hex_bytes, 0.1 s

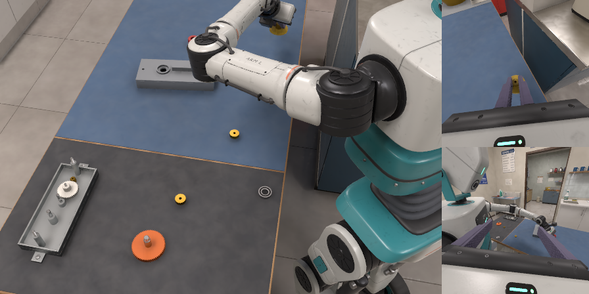R 482 455 915, -93 19 -31, -28 16 95, 128. L 176 795 1150, 30 73 62, 90 1 -44, 17. Base. Camera 883, 0 77 64, 100 0 0

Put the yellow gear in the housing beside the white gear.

8008008008008008000007F67F57C081E7FF7E0FFF800800800
